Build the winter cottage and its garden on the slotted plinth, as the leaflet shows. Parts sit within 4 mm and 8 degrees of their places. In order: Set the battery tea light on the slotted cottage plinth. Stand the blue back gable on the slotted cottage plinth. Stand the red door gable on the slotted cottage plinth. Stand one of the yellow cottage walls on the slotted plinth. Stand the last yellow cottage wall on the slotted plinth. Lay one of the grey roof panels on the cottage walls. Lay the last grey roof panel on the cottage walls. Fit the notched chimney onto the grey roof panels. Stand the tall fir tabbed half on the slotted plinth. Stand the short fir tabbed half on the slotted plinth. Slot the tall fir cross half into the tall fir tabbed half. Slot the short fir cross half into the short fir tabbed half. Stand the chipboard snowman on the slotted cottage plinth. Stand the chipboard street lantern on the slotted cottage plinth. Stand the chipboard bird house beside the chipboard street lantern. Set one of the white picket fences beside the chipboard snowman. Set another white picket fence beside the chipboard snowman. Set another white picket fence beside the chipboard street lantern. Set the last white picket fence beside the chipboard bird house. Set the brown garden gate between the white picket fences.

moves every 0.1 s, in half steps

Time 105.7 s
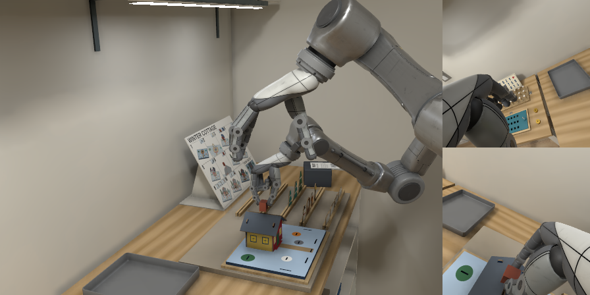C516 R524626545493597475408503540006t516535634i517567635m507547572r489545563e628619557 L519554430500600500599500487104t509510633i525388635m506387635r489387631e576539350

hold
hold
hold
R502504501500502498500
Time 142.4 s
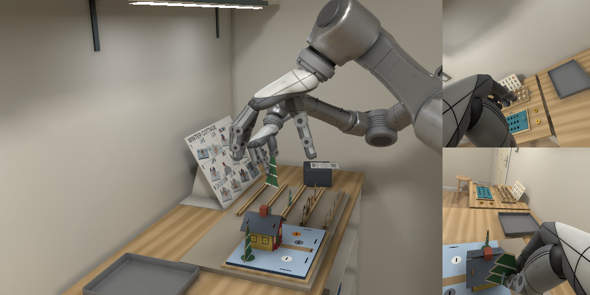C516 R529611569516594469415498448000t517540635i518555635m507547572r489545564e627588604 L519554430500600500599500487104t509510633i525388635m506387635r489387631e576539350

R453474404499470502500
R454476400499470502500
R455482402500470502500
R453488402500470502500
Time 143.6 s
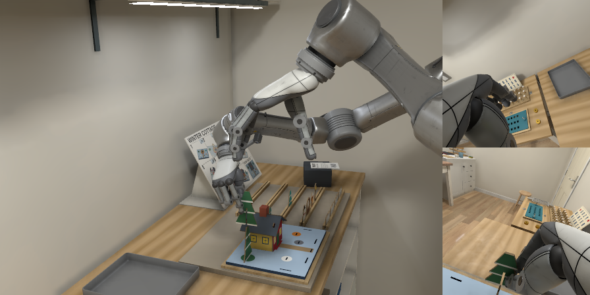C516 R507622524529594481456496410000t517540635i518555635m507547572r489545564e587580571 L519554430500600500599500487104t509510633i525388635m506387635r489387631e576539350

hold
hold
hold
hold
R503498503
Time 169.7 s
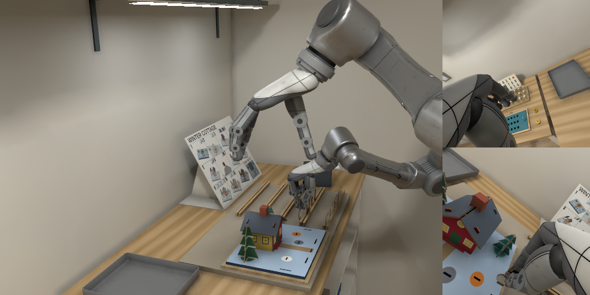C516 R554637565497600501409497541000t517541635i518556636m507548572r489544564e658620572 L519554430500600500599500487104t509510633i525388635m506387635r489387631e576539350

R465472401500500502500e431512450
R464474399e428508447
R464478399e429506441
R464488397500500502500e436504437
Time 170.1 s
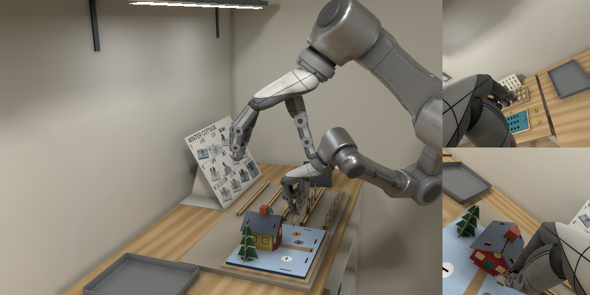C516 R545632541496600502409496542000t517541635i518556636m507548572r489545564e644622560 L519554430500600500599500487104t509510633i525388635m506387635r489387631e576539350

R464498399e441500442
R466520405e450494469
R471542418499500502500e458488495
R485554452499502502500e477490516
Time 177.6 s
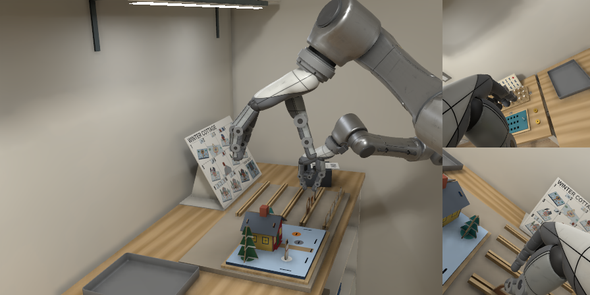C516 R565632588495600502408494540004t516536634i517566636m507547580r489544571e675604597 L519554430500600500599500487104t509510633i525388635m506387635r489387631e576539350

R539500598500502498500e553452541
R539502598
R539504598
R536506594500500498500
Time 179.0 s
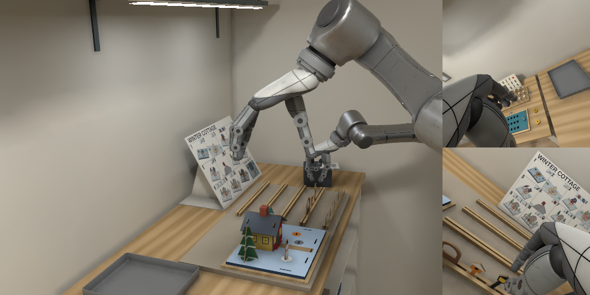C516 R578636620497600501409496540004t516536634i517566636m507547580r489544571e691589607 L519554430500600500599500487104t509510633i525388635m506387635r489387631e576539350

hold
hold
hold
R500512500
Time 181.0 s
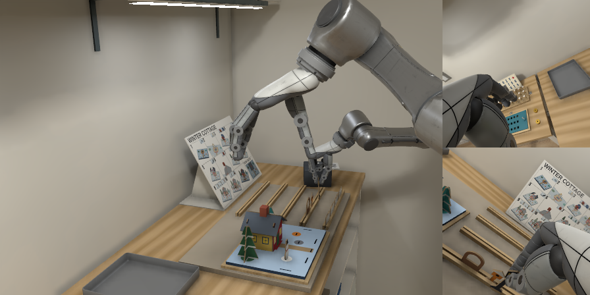C516 R577634609496600502409496540000t517542634i518557636m507548572r489545564e690594603 L519554430500600500599500487104t509510633i525388635m506387635r489387631e576539350

R496484394500500500500
R494486395500502500500
R487486398
R479486400500500500500
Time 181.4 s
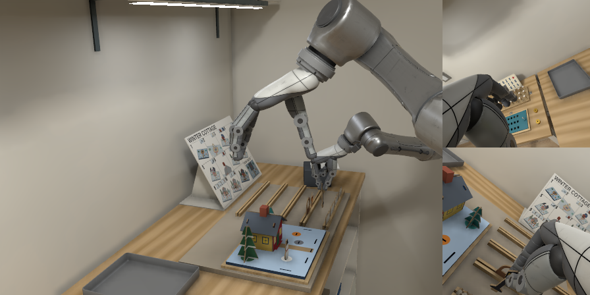C516 R575631584496600502409495542000t517542634i518557636m507548572r489545564e684603596 L519554430500600500599500487104t509510633i525388635m506387635r489387631e576539350

R469486402e431540467
R461486404500500500500e420540463
R454488408e410538459
R447488412e403534455
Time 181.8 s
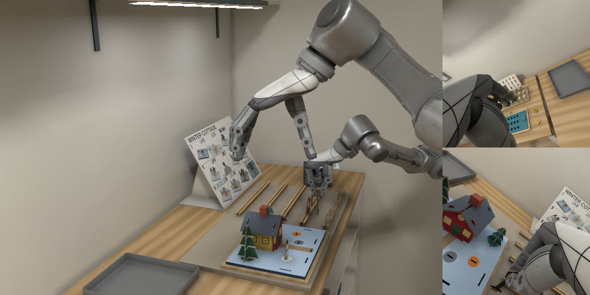C516 R566628564496600503409495542000t517542634i518557636m507548572r489545564e668612588 L519554430500600500599500487104t509510633i525388635m506387635r489387631e576539350

R442490417498500500500e402528451
R440496419e408524447
R444516425500502502500e426518447
R450536436
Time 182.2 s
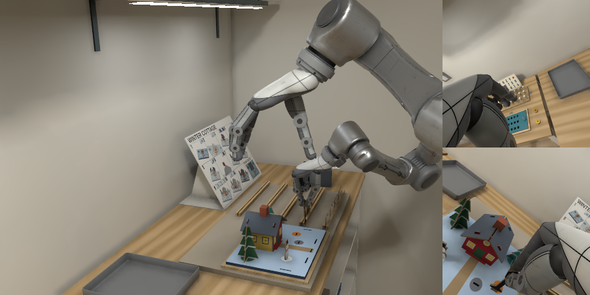C516 R553630547495600503410494543000t517542634i518557636m507548572r489545564e649617577 L519554430500600500599500487104t509510633i525388635m506387635r489387631e576539350

R470550460
R488550482
R500532498
hold
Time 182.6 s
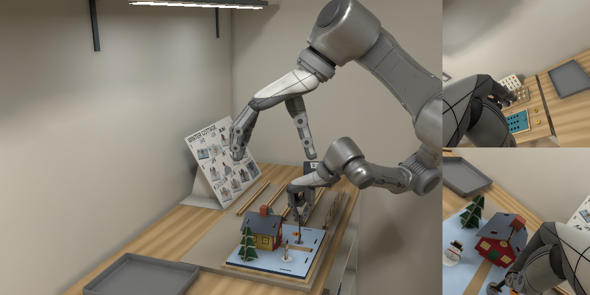C516 R549638543495600503410494543000t517542634i518557636m507548572r489545564e648619572 L519554430500600500599500487104t509510633i525388635m506387635r489387631e576539350

hold
hold
hold
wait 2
R503498503
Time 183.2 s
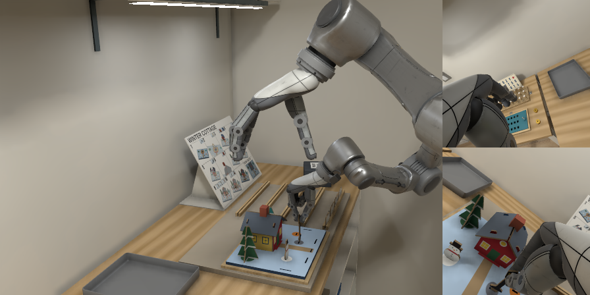C516 R550638543495600503410494543000t517542634i518557636m507548572r489545564e648619572 L519554430500600500599500487104t509510633i525388635m506387635r489387631e576539350

hold
hold
hold
R502502500501502504500
R502506500499502506500
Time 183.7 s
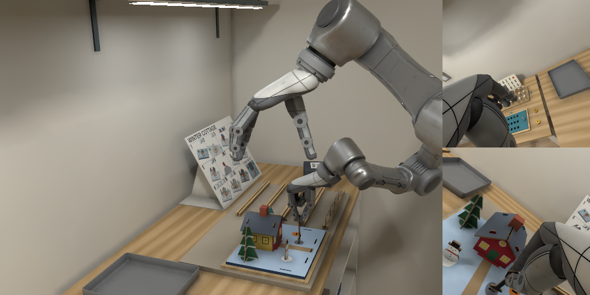C516 R549639543493600503410493543000t517542634i518557636m507548572r489545564e649619572 L519554430500600500599500487104t509510633i525388635m506387635r489387631e576539350

R504504499499502506500
hold
hold
R500500502
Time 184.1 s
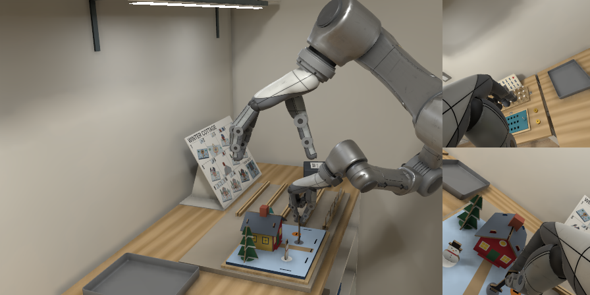C516 R550639543491600503411491544000t517542634i518557636m507548572r489545564e650619571 L519554430500600500599500487104t509510633i525388635m506387635r489387631e576539350

hold
hold
R502500501
R502502500
R502506500
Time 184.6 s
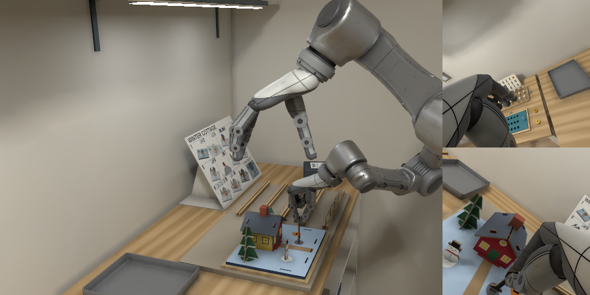C516 R549639543491600503411491544000t517542634i518557636m507548572r489545564e650619571 L519554430500600500599500487104t509510633i525388635m506387635r489387631e576539350

R502506501
R502506501
hold
hold
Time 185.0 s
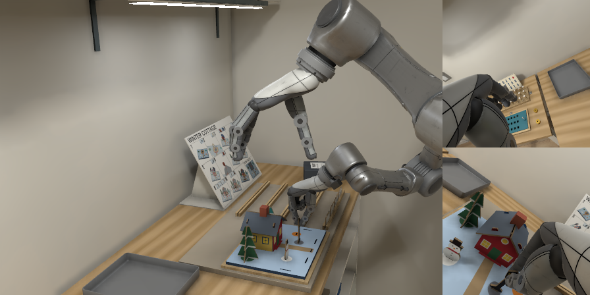C516 R549641543491600503411491544000t517542634i518557636m507548572r489545564e651620571 L519554430500600500599500487104t509510633i525388635m506387635r489387631e576539350

hold
R500502502i501495498
R500506502m500500501
R502506501t501505499i501496499r500500501
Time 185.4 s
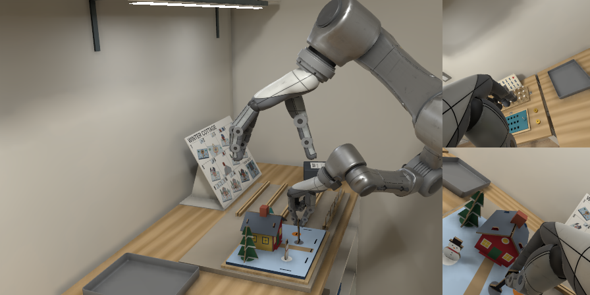C516 R549642544491600503411491544000t517542634i518557636m507548572r489545564e651620571 L519554430500600500599500487104t509510633i525388635m506387635r489387631e576539350

Rt500503499i500497499
R502498500t500501500i500498500
Rt500499500i500500499m500500499r500500499
Ri500502500
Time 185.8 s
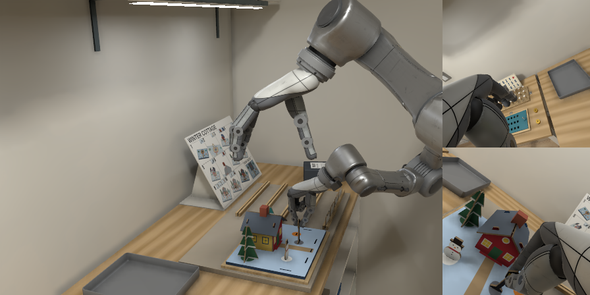C516 R549642543491600503411491544000t517541635i518558636m507548572r489545564e651620571 L519554430500600500599500487104t509510633i525388635m506387635r489387631e576539350

Rt500499500
R502498501i500501500
Rt500497500i500503500
Rt499494500i499508500m500500502r500499502
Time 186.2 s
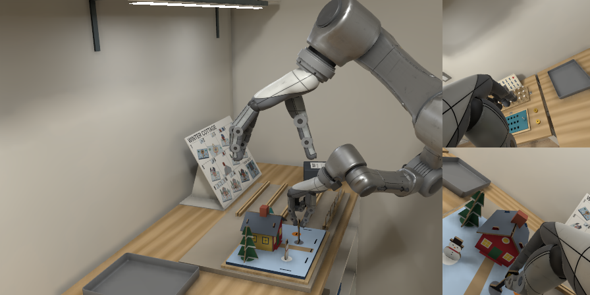C516 R549642543491600503411491544000t517539635i518560636m507548572r489545564e651620571 L519554430500600500599500487104t509510633i525388635m506387635r489387631e576539350

Ri499507500m500499505r500499505
Rt500498500i499504500m500499505r500499506
Rm500499504
Rm500500502r500500503
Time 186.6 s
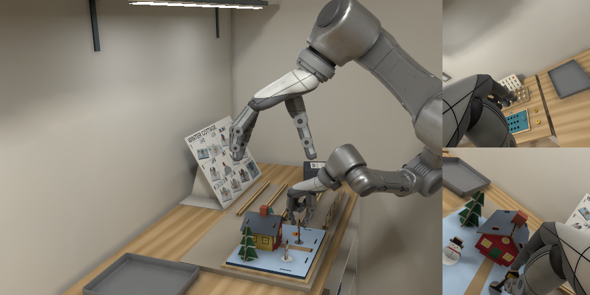C516 R549642543491600503411491544005t516535635i517566636m507547578r490544570e651620571 L519554430500600500599500487104t509510633i525388635m506387635r489387631e576539350

Rm500500502
Rm500500502
hold
hold
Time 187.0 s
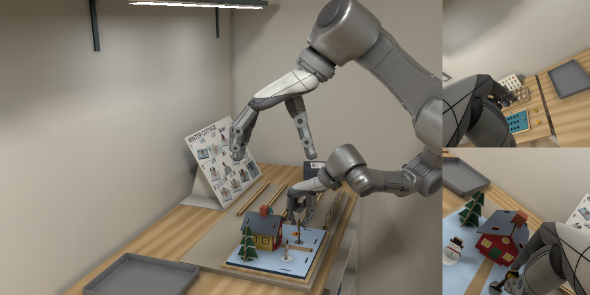C516 R549642543491600503411491544005t516535635i517566636m507547580r490544571e651620571 L519554430500600500599500487104t509510633i525388635m506387635r489387631e576539350

R504480501
R507460504e484494510
R514456524500500498500
R522464550
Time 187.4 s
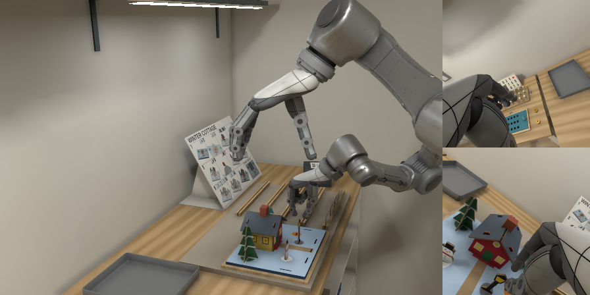C516 R551635547492600503411491544005t516535635i517566636m507547580r490544571e650619573 L519554430500600500599500487104t509510633i525388635m506387635r489387631e576539350

R530478577500498498500
R537490596500498498500
R538498604500498498500e559464568
R537500606500498498500
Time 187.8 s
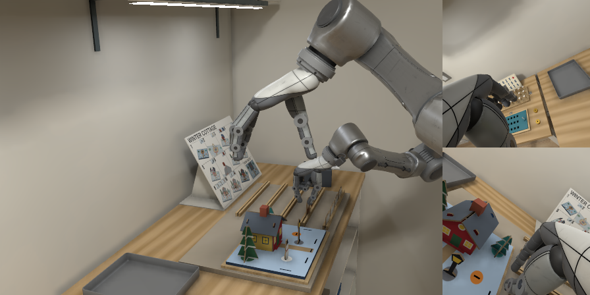C516 R558633567493600502410493543005t516535635i517566636m507547580r490544571e661613585 L519554430500600500599500487104t509510633i525388635m506387635r489387631e576539350

R537502604500498498500
R536504603
R536506603501500498500
R536508603501498498500
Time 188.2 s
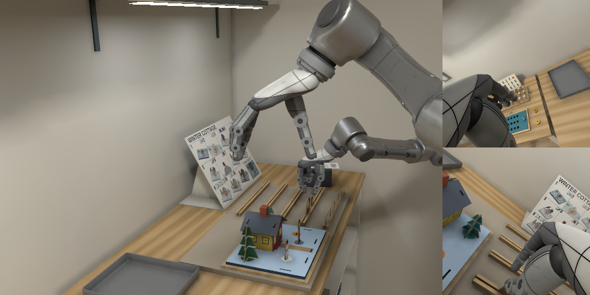C516 R566634589495600502409495541005t516535635i517566636m507547580r490544571e674604597 L519554430500600500599500487104t509510633i525388635m506387635r489387631e576539350

R537510604500498498500e554448545
R535514599500498498500e548450538
R528524576e534468521
R518530549
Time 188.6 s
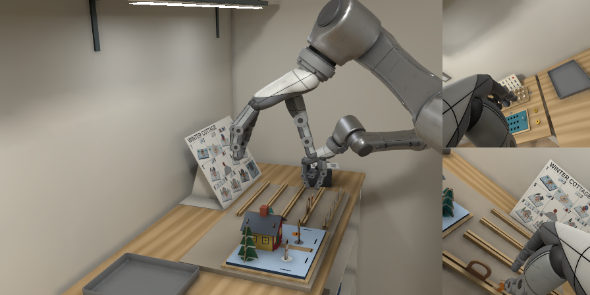C516 R572639607496600501408496540005t516536635i517566636m507547580r490544571e685594604 L519554431500600500599500487104t509510633i525388635m506387635r489387631e576539350

R509520522
R503504505
hold
hold
hold
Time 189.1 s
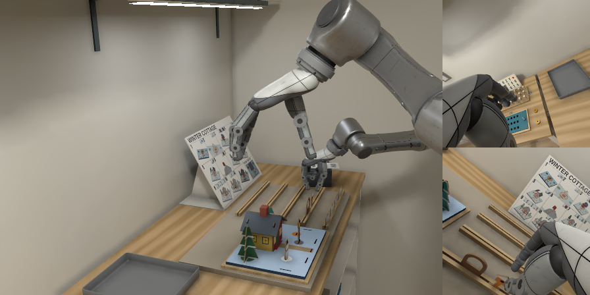C516 R572641609496600502409496540005t516536635i517566636m507547580r490544571e686594604 L519554430500600500599500487104t509510633i525388635m506387635r489387631e576539350

hold
R501498498
R501498496
hold
hold
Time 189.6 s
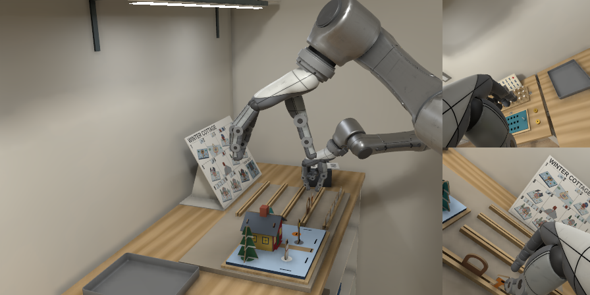C516 R572641609496600502409496540005t516536635i517566636m507547580r490544571e686594604 L519554430500600500599500487104t509510633i525388635m506387635r489387631e576539350

hold
R502512500500500498500
R500526502t500503500i500497500
R500532500t501506500i501494500
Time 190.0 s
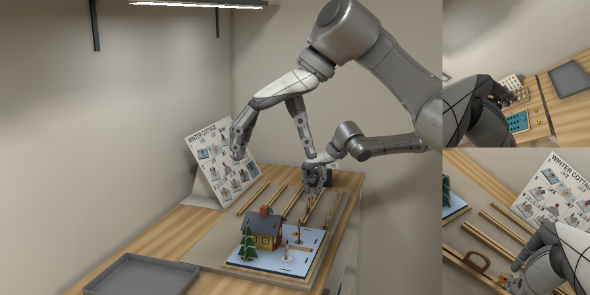C516 R572644609497600501409497540002t516537635i517564636m507547580r490544571e685595603 L519554430500600500599500487104t509510633i525388635m506387635r489387631e576539350

R502530500i501494500
R502518500t501505500i501494500
R502506500t501505500i501494500
hold
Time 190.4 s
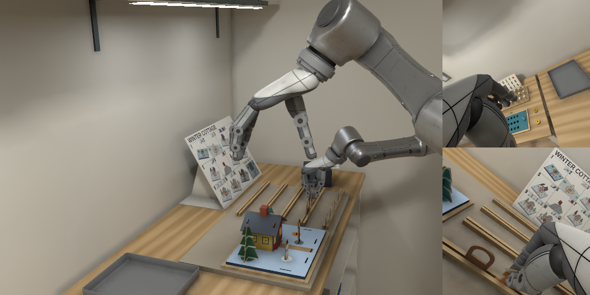C516 R572648609497600501409497540000t517542635i518559637m507547580r490544571e685597602 L519554430500600500599500487104t509510633i525388635m506387635r489387631e576539350

Rt501504498i501494497m500500499r500500499
Rt501506497m500500497r500500497
Rt501507497i500496498m500500496
R501494498t501507498r500500497
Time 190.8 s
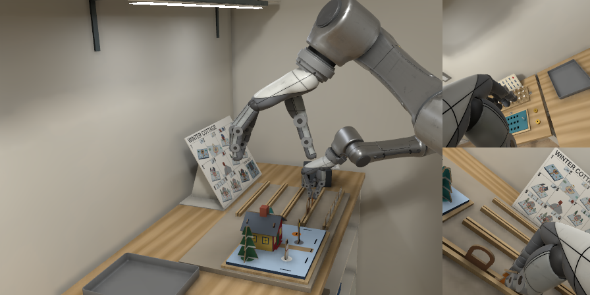C516 R572648609497600501409497540000t517541635i518556636m507547576r490544569e685597602 L519554430500600500599500487104t509510633i525388635m506387635r489387631e576539350

R503476497t501507498m500500497r500500497
R504458491
R505452458m500500497r500501497
R504460421
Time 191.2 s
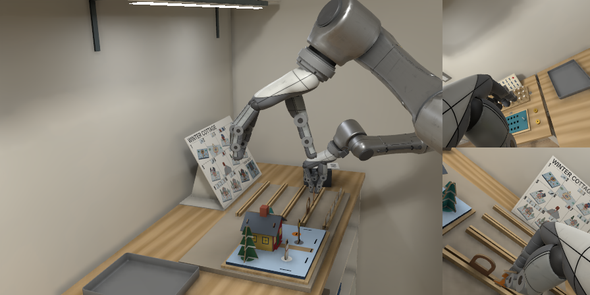C516 R572640603497600501409497540000t517541635i518555635m507547573r490544565e685596603 L519554431500600500599500487104t509510633i525388635m506387635r489387631e576539350

R503472399500502502500
R499480389
R485486391
R467486395500500500500e429544461
